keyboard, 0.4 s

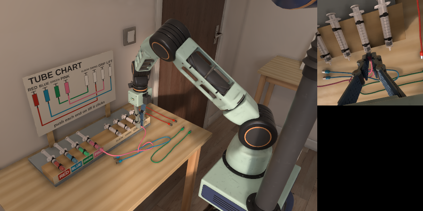R -59 706 956, 0 100 -1, 64 1 77, 10. Base. Camera 781, 2 53 85, 100 -4 0

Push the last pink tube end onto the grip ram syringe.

> z21
